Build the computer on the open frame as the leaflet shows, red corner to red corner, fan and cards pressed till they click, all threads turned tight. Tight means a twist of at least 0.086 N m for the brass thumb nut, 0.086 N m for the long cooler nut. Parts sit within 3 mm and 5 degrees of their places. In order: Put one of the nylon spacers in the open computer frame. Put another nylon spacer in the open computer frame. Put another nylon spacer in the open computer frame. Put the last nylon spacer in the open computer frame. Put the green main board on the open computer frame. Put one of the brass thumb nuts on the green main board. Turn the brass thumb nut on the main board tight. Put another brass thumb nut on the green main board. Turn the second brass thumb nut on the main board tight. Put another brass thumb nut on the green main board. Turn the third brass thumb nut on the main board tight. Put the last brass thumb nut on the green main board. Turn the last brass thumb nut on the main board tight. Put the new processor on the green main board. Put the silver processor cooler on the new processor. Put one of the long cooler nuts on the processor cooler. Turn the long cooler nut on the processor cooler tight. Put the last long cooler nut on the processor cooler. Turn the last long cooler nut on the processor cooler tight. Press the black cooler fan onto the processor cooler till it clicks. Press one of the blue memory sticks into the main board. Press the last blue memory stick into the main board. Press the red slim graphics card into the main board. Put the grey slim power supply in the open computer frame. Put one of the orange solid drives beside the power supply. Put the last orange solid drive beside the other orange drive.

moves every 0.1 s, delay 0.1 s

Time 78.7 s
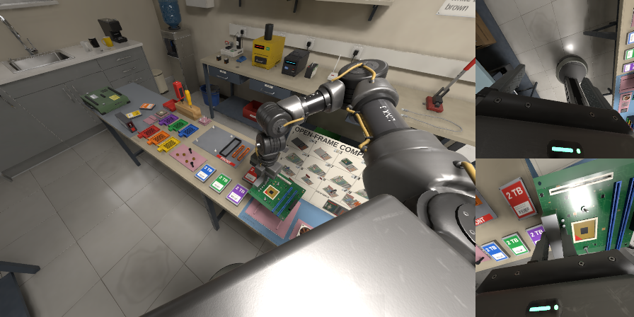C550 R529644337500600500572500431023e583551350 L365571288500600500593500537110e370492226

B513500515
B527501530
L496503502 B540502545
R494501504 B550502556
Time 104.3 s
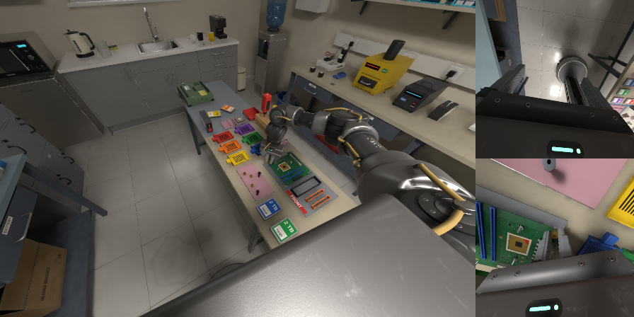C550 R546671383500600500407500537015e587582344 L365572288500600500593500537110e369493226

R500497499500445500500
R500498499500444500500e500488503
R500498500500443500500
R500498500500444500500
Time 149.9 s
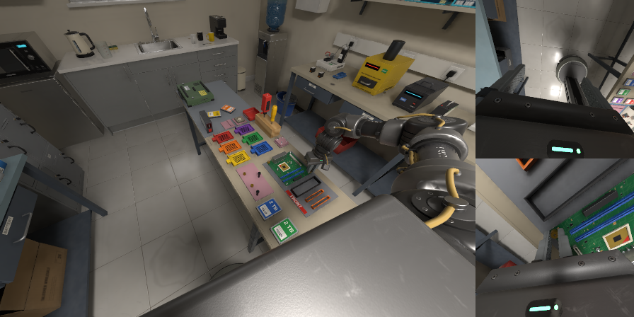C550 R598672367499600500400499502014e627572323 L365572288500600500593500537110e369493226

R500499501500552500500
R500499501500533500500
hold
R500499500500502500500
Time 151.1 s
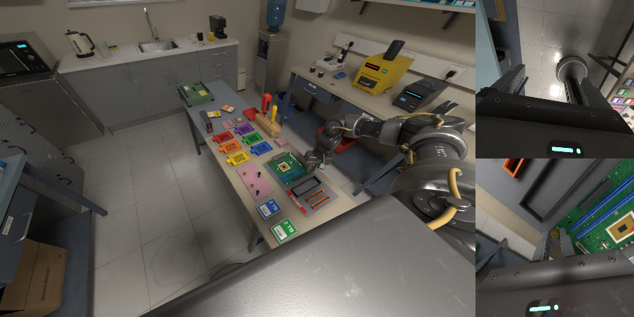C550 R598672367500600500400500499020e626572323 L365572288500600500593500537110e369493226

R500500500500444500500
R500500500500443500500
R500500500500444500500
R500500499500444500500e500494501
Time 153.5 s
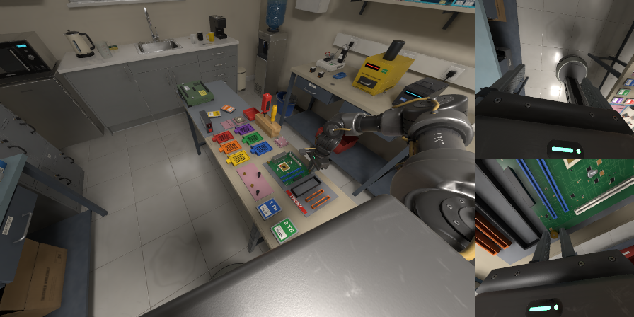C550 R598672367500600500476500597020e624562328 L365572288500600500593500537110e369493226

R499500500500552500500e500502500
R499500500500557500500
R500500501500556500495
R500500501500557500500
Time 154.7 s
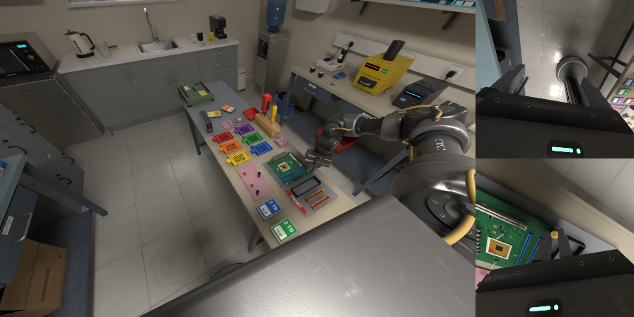C550 R598672367500600500590500456014e625567325 L365572288500600500593500537110e369493226

R500500501500556500500e500501500
R500500501500556500500
R500500501500557500500
R500500501500556500500
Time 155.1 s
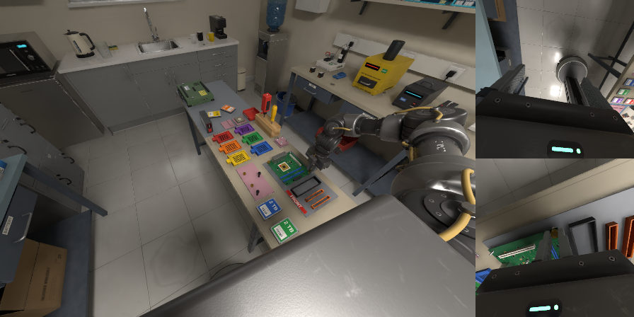C550 R598672367500600500527500404014e626568325 L365572288500600500593500537110e369493226

R500500500500556500500
R500500500500556500500
R500500500500557500500
R500500500500557500500e500501500
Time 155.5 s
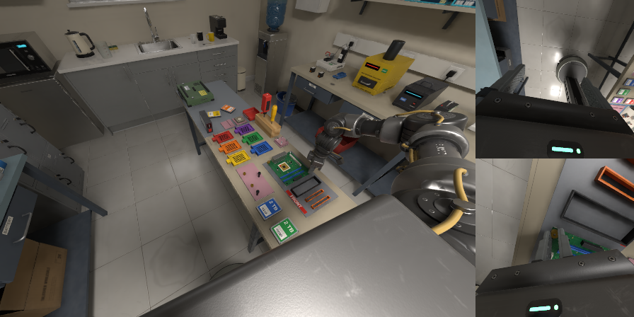C550 R598672367500600500447500415014e626571324 L365572288500600500593500537110e369493226

R500500500500556500500
R500499500500556500500
R500499500500557500500
R500499500500556500500
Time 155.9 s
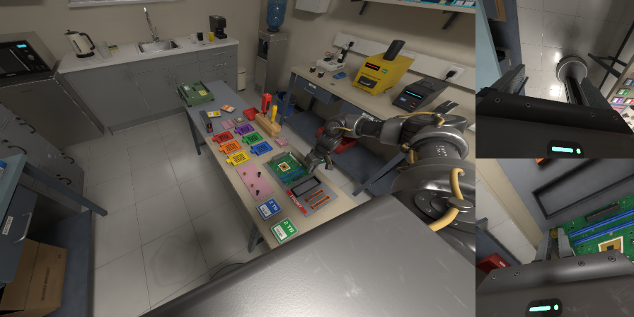C550 R598672367500600500401500483014e627572323 L365572288500600500593500537110e369493226

R500499500500556500500
R500499500500553500500
R500499500500534500500
hold
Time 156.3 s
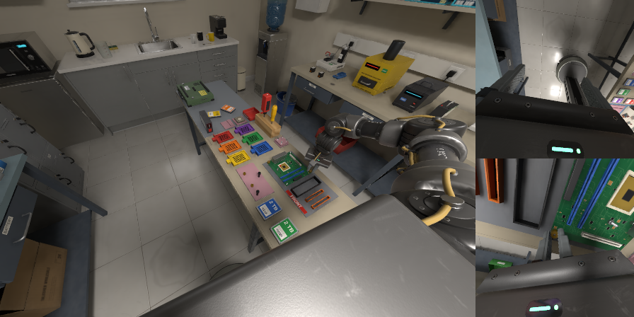C550 R598672367500600500419500559014e627574322 L365572288500600500593500537110e369493226

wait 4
R499499500
hold
R499498500
hold
hold
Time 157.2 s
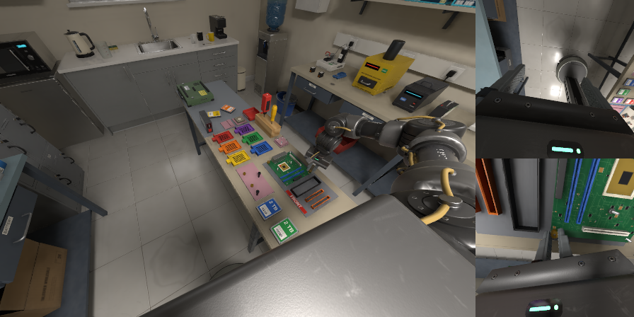C550 R598672367500600500426500568014e627574322 L365572288500600500593500537110e369493226

R499499500500477500510e499495502
R499499500500454500506
R499499500500445500500
R499499500500443500500
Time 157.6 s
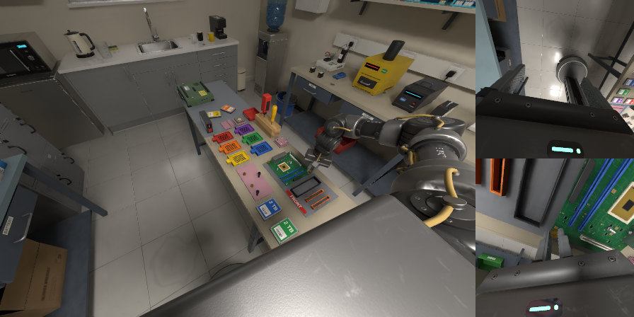C550 R598672367500600500405500531014e627573323 L365572288500600500593500537110e369493226

R500499500500444500500
R500499499500444500500
R500500499500444500500e499494503
R500500499500444500500
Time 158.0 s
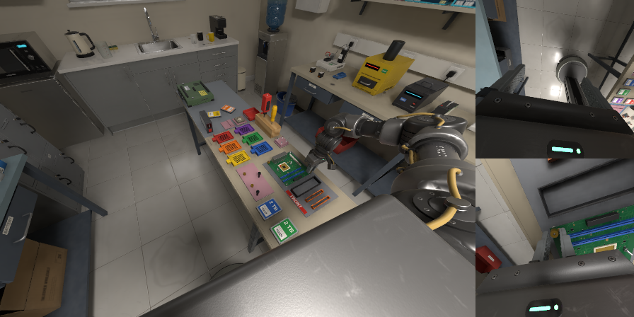C550 R598672367500600500413500450020e627572323 L365573288500600500593500537110e369493226

R500500500500444500500
R501500500500443500500
R500500500500444500500
R500500500500443499500
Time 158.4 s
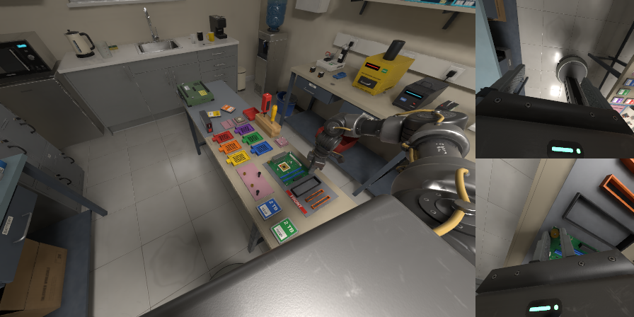C550 R598671367500600500479500402020e626570324 L365572288500600500593500537110e369493226

R500500500500444499500e497494504
R501500500500444500500
R500499500500445500500
R500500499500444500500
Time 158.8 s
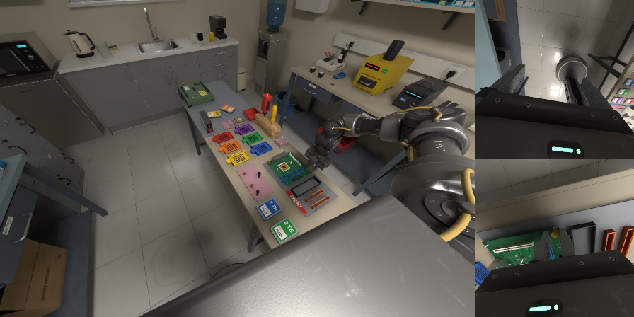C550 R598672368500600500558500418020e625568325 L365573288500600500593500537110e369493226

R500500499500444500500
R500499500500443500500
R500499500500444500500
R500500500500444500500e499494502
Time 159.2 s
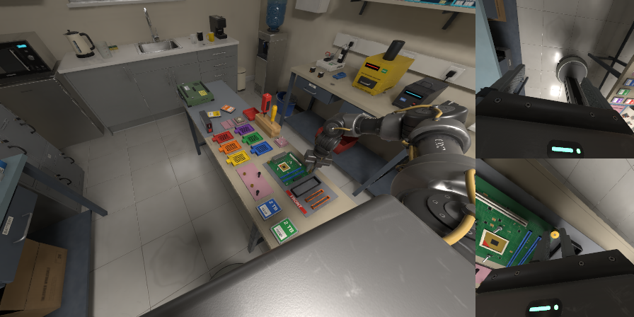C550 R598672367501600500599499488020e625567326 L365572288500600500593500537110e369493226

R500500500500443500500
R500500500500444500500
R500500500500445500500
R500500500500444500500e497494504
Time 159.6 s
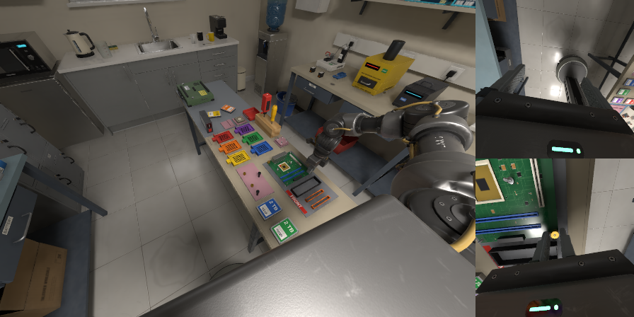C550 R598672367500600500576499565020e625565326 L365572288500600500593500537110e369493226

R500500500500443500500
R499499500500444500500
R500500500500444500500
R500500500500452500490
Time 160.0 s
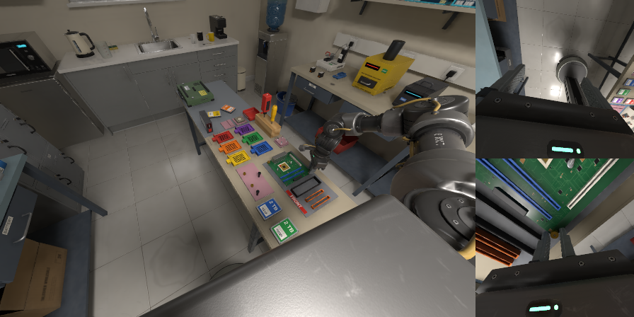C550 R598671367500600501503499600020e624563327 L365572288500600500593500537110e369493226

R500500500500490500500
R500499500500531500500
R501500500500552500500
R500500500500556500500e500503500
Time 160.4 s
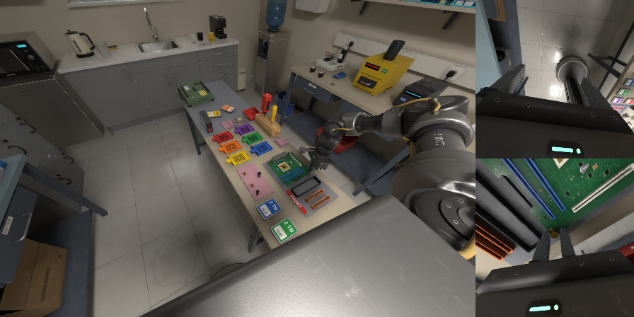C550 R598671367500600501506499600020e624563327 L365572288500600500593500537110e369493226

R500500500500557500500
R500500500500556500500
R500500500500556500500
R500500500500556500495
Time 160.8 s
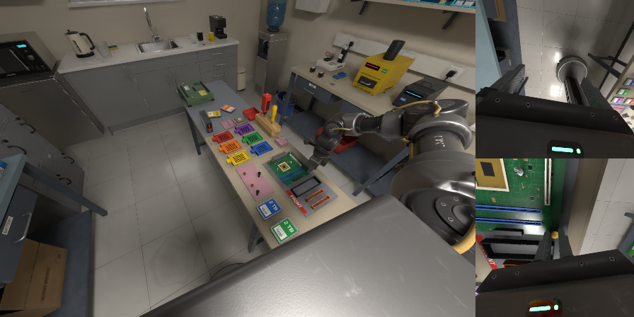C550 R598672367500600500578500562015e625564327 L365572288500600500593500537110e369493226

R500500500500556500500
R500499500500557500500e500502500
R500499500500556500500
R500499500500556500500
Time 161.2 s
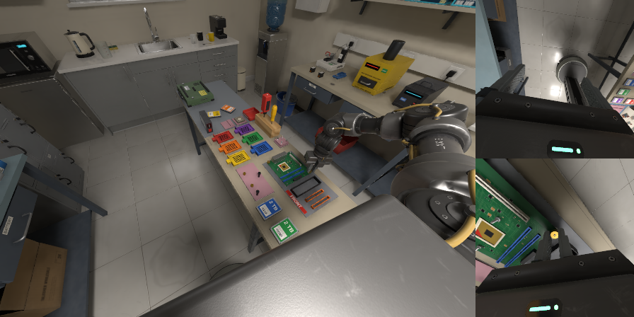C550 R598672367500600500599500485015e625566326 L365572288500600500593500537110e369493226

R500499500500556500500
R499499500500556499500
R499499500500557499500
R499499500500556500500e500501500
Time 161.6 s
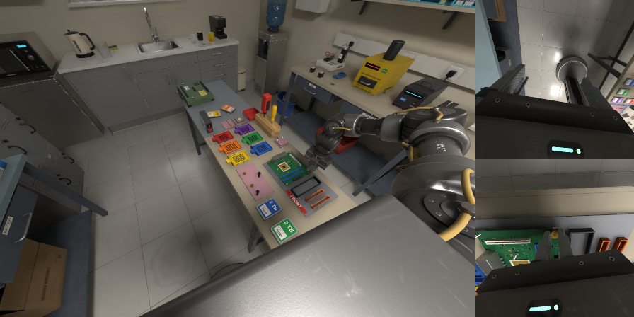C550 R598672367501600500555499416015e625568325 L365572288500600500593500537110e369493226

R499499500500556500500
R499499500500556500500
R499499500500556500500
R499499500500556500500
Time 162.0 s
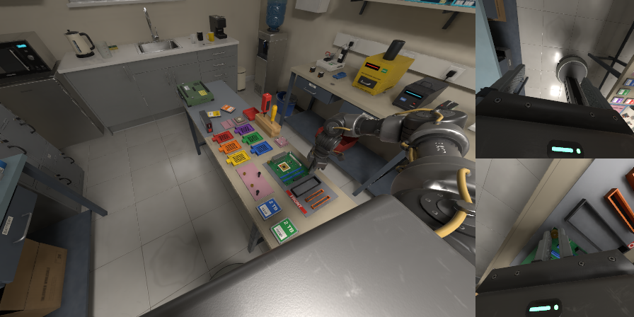C550 R598672367500600499475499403015e626569324 L365572288500600500593500537110e369493226

R499499500500556500500
R499499501501556500500
R499499501501556500500e501501499
R499499501500557500500
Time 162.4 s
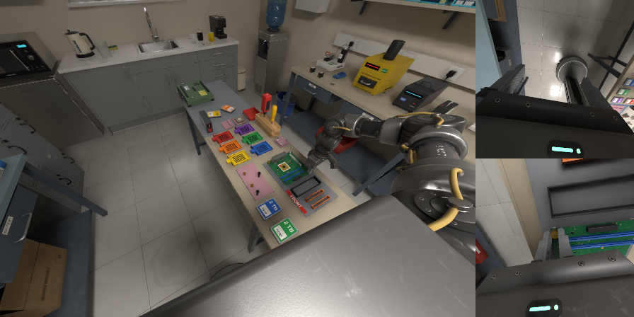C550 R598672367500600500412500453015e626572323 L365572288500600500593500537110e369493226

R499499501500557500504
R499499501501557500500
R500499501501556500500
R500499501501553500500
